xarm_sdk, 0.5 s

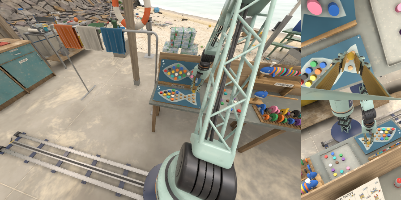R 536 -571 91, 0 -2 -100, -95 -32 0, 30. Base. Camera 50 173 772, 60 -32 -73, -46 -89 0
arm.set_servo_cartesian([535.5, -571.0, 90.7, 179.8, -0.9, -71.4])
arm.set_gripper_position(143)
base.move(0.0, 0.0, 0.0)

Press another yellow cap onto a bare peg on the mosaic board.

arm.set_servo_cartesian([586.2, -453.1, 85.1, 180.1, 0.1, -71.3])
arm.set_gripper_position(0)
base.move(-0.1, 0.0, 0.0)
